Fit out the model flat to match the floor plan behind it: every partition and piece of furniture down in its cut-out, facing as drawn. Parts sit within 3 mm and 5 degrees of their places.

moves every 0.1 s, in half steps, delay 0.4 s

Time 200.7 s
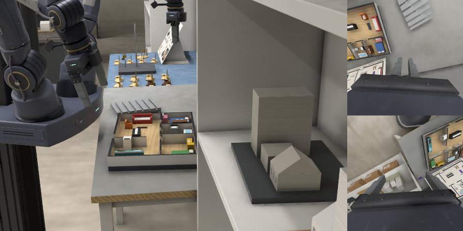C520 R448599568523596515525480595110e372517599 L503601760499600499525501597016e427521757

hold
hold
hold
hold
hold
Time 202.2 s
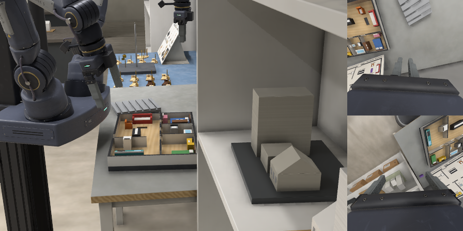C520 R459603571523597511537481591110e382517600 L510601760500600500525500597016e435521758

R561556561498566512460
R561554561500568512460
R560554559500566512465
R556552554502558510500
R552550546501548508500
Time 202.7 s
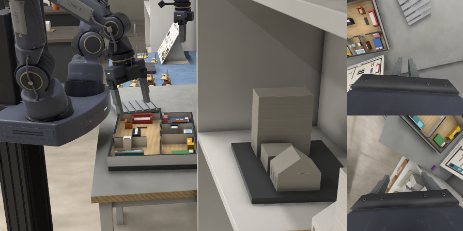C520 R474617585514599496581491558073e401517600 L510601760500600500525500597016e435521758

R548544531503532504500
R546540519502518502500
R542538509
R541536505500502500500
R541534503
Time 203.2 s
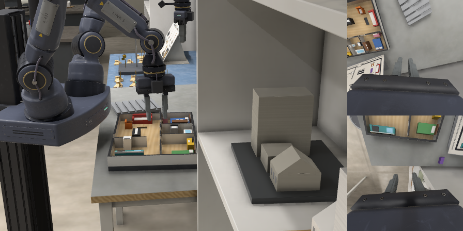C520 R489630598501600492599500515038e428523609 L510601760500600500525500597016e435521758

R541534503
R539536504
R539536504
R539534504
R541536501
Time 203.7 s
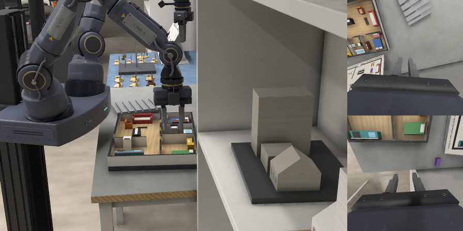C520 R501640600500600493599500512038e441531611 L510601760500600500525500597016e435521758

R541536501
R541536503
R541536503
R539536504
R539534504
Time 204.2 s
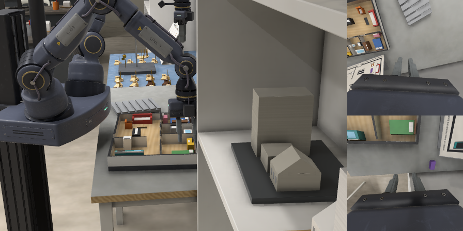C520 R512650601500600493599500512038e452541612 L510601760500600500525500597016e435521758

R539534504
R541536503
R541536503
R539534504
R539534502
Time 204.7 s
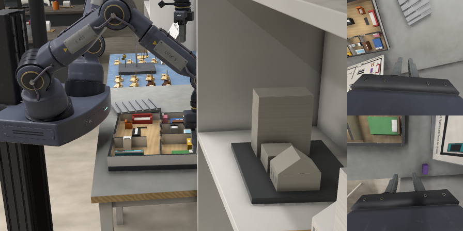C520 R523660602500600493599500512038e461552614 L510601760500600500525500597016e434521758

R539532493
R538528488
R530518485
R520510487
R516506487
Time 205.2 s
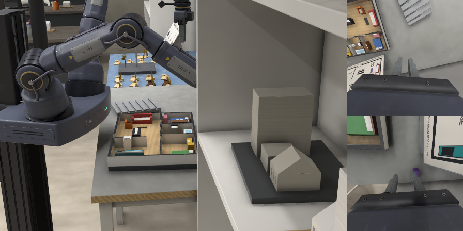C520 R534669602500600493599500512038e469567614 L510601760500600500525500597016e434521758

R514506486
R512506488
R509504490
hold
hold
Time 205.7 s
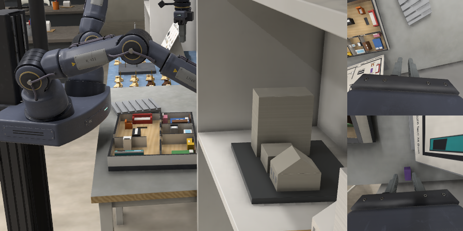C520 R541673599501600493599500512038e471577613 L510601760500600500525500597016e434521758

hold
hold
R498502498500502500500
R498506498
R496518499500504500500
R496524499
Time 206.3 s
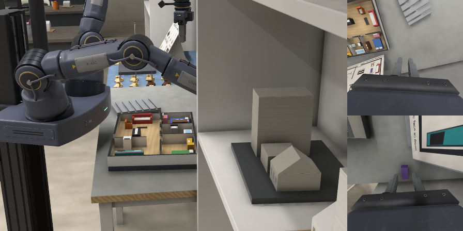C520 R542673598501600493599500512038e472580612 L510601760500600500525500597016e434521758

R496526499
R498518498502500498462
R498510500
hold
hold
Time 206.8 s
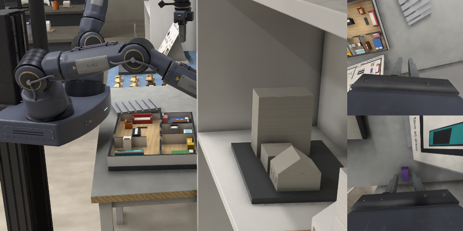C520 R542678597500600493600500509038e473583612 L510601760500600500525500597016e434521758

hold
R498498498
hold
hold
hold
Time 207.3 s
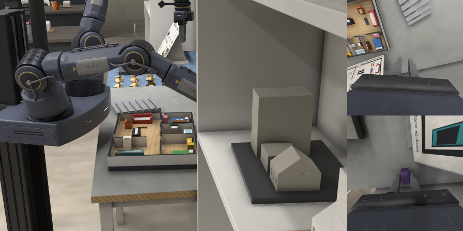C520 R542680597501600493600499509019e473584612 L510601760500600500525500597016e434521758

R498492500
R496484501
R492472503
R489464506
R484468511
R482476511
R482482513
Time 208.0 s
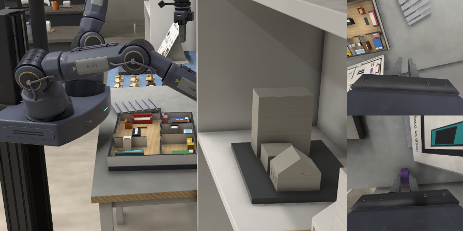C520 R542678597501600493600499510019e472583612 L510601760500600500525500597016e434521758

R480482513
R473476519
R464470526
R461470531
R459470533
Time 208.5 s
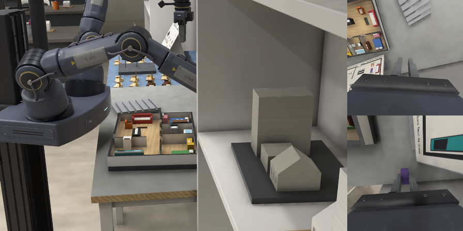C520 R538672600501600493600499510019e470573613 L510601760500600500525500597016e434521758

R459470531
R460470529500500502500
R464468528500498502500
R470468525500494502500
R474472525500480500500
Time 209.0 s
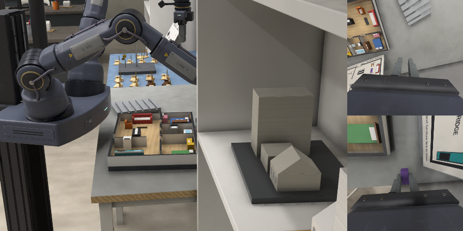C520 R529664608502600493600499510019e465557618 L510601760499600500525500597016e434521758

R477478530500466500500
R476488536500450500500
R475496543500438500500
R471500545500432500500
R471500545500434500500
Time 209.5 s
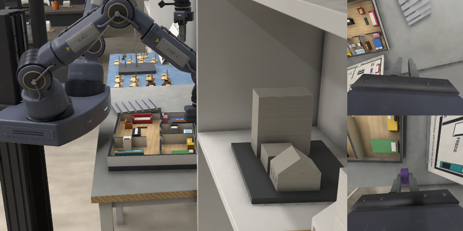C520 R521657615502600493598500519019e459547620 L510601760499600500525500597016e435521758

R473498545500434500500
R473498545500434500500
R471500545500432500500
R471500543500434500500
R471500545502434500500
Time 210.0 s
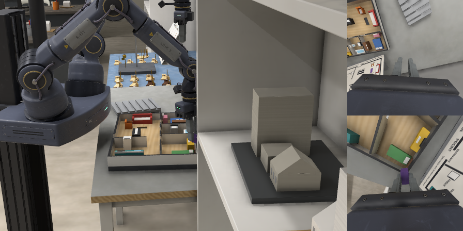C520 R515656627505600495573500568019e456543620 L510601760499600500525500597016e435521758

R471498545502434500500
R471498545500432500500
R471498545500434500500
R471500545500432500500
R469500546500432500500
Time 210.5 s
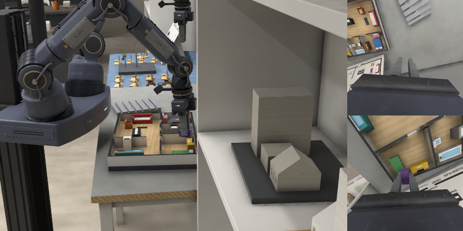C520 R508656639507600499520500598019e453541619 L510601760499600500525500597016e435521758

R469500544500434500500
R469500546500434500500
R471500545500434500500e509512490
R471500545500432500500
R471498545500432500500
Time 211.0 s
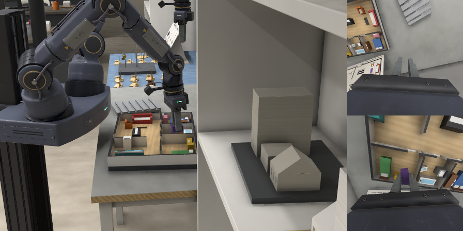C520 R501656651507600503459500591019e453541618 L510601760500600500525500597016e435521758

R469498546500434500500
R467500546500432500500
R469500546500432500500
R471500543500434500500
R471500543502434500500
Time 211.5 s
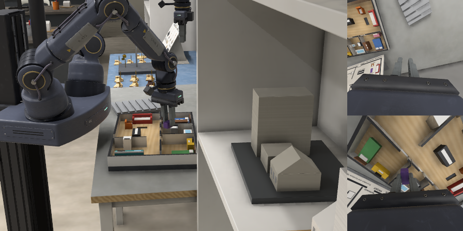C520 R494656662504600506418500557019e455543617 L510601760499600500525500597016e435521758

R471498543502432500500
R469498544500434500500
R469500546500432500500
R469500544500432500500
R469500544500432500500
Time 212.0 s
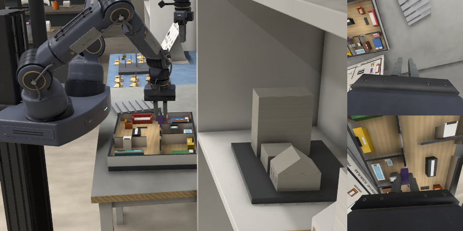C520 R486657675500600507400500493019e459547619 L510601760500600500525500597016e435521758

R471498543500434498500
R471498543500432498500
R471500543500434500500
R471500543500434500500e516528526
R471500543502434500500
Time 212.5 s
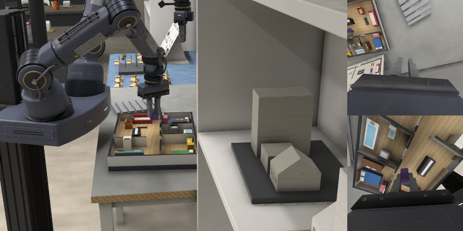C520 R478657687495600505423500436019e462552625 L510601760500600500525500597016e435521758

R472506539502438500500
R473514535500444500500
R480530526500458500500
R487542518500472500500
R493544507500486500500
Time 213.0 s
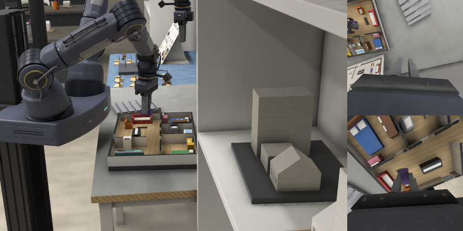C520 R471657699493600502473500404019e466558632 L510601760500600500525500597016e435521758

R496532501
R498518498
hold
hold
hold
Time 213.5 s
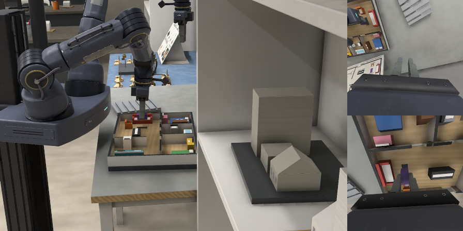C520 R468666704493600500502500400019e469565639 L510601760500600500525500597016e435521758

hold
R498500498
R496504499
R494510499
R494516499
R496516499
R498514498
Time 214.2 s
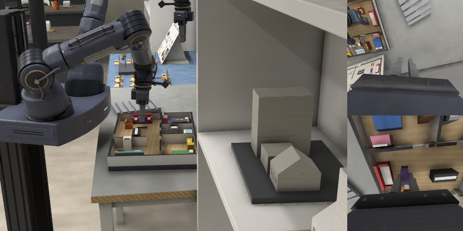C520 R468668704493600500501500400019e469566639 L510601760500600500525500597016e435521758

R498512498
R498512498
R498512500
R498512500
hold
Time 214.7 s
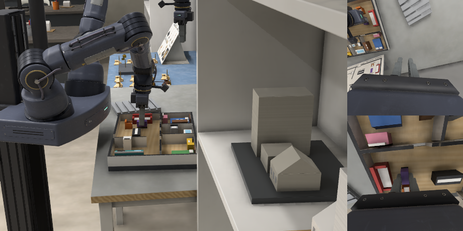C520 R467672704493600500501500400019e469568640 L510601760500600500525500597016e435521758

hold
hold
R498500498
R498504498500500500515
R498504498500500500511
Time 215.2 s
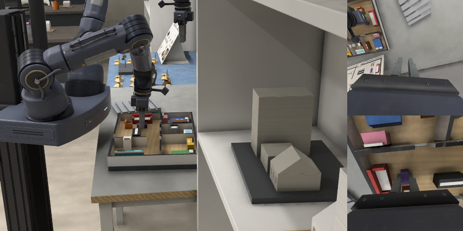C520 R467675704493600500501500400019e470570641 L510601760500600500525500597016e435521758

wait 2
R498498500
R498486498
R498470498
R500448498
R501430496e490466475
R508416488500500498500e486458466
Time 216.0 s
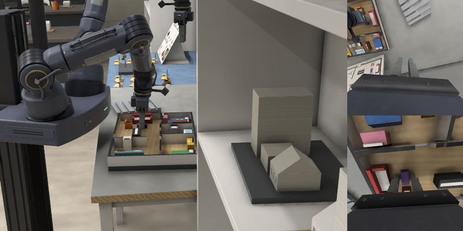C520 R467675704493600500501500400030e470569641 L510601760499600500525500597016e435521758

R517406481
R528402471500500498500
R537402464501500496500
R544400458
R543404456499500496500
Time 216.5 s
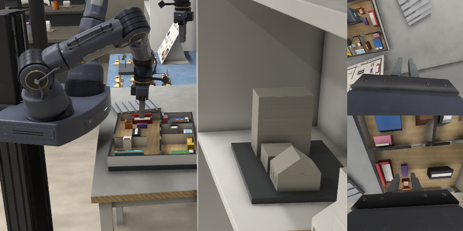C520 R469658703494600500502500400030e466559634 L510601760499600500525500597016e435521758

R545402456
R544402458499500496500
R542406459499500496500e478476465
R540416461499500496500
R531444468
